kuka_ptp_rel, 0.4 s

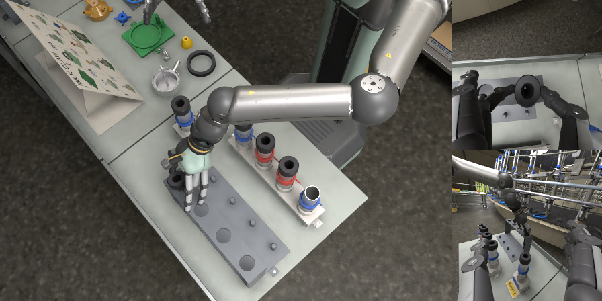R joints 4 29 22 137 -66 -2 144, 500 -151 398, 62 78 -7, 77 -60 21, 126, tips 0 -75 145, 23 74 147, 0 74 147, -23 74 147. L joints 96 25 -103 77 -58 -14 -138, 749 125 217, 52 -8 -85, -15 -99 0, 37, tips 0 29 144, 23 -85 142, 0 -26 146, -23 -78 145. Torso joints 830. Base. Camera 833 502 1256, -20 -32 -93, -76 65 -6

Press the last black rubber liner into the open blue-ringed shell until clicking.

R: PTP_REL {A1 0.07, A2 0.01, A3 -0.06, A4 -0.07, A5 0.00, A6 -0.02, A7 0.00}
L: PTP_REL {A1 8.03, A2 -0.44, A3 3.65, A4 -0.81, A5 -8.72, A6 5.64, A7 0.98}
L: GRIP(23.8)
L: SET_thumb({thumb_x 0.0, thumb_y -3.3, thumb_z -0.8})
L: SET_index({index_x 0.0, index_y 3.0, index_z 1.5})
L: SET_middle({middle_x 0.0, middle_y 3.0, middle_z -1.1})
